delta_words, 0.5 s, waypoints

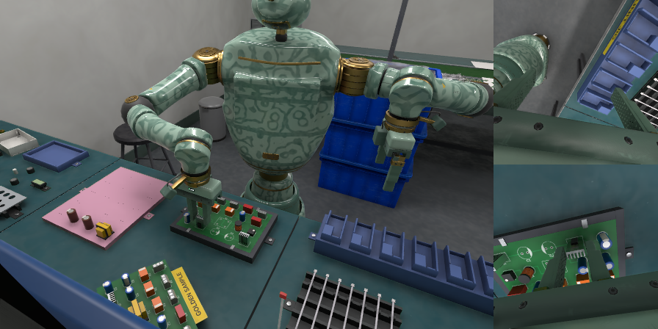R -113 535 576, 0 100 0, -90 0 43, 30. L 346 404 605, 0 100 1, -21 1 -98, 110. Base. Camera 574, 1 54 84, 100 -2 0

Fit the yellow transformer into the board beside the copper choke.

R left 21 up 24 near 2 L right 0 B500500500
